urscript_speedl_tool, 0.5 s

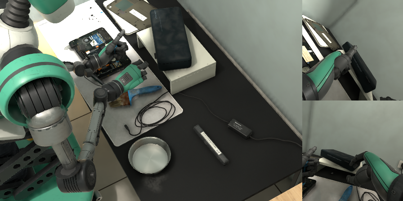R -126 1266 1110, 27 67 69, 73 -61 30, 32, tips 15 23 125, 24 70 125, 6 70 125, -10 40 66, -21 39 59. L -150 1283 1233, 99 -2 -16, -16 1 -99, 0, tips 67 -94 80, 23 -42 60, 6 -41 60, -12 -35 47, -29 -43 56. Camera 1412, -5 79 61, 100 6 0

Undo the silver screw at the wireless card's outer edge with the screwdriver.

speedl(in_tool([0.000, 0.000, 0.000, 0.00, 0.00, 0.00]), a=5) # right
rq_move(171) # right
set_thumb([0.000, 0.000, 0.000]) # right
set_index([0.000, 0.000, 0.000]) # right
set_middle([0.000, 0.000, 0.000]) # right
set_ring([0.000, 0.000, 0.000]) # right
set_little([0.000, 0.000, 0.000]) # right
speedl(in_tool([0.008, 0.049, -0.011, -0.74, 0.02, -0.02]), a=5) # left
rq_move(255) # left
set_thumb([0.000, 0.000, 0.000]) # left
set_index([0.000, 0.000, 0.000]) # left
set_middle([0.000, 0.000, 0.000]) # left
set_ring([0.000, 0.000, 0.000]) # left
set_little([0.000, 0.000, 0.000]) # left
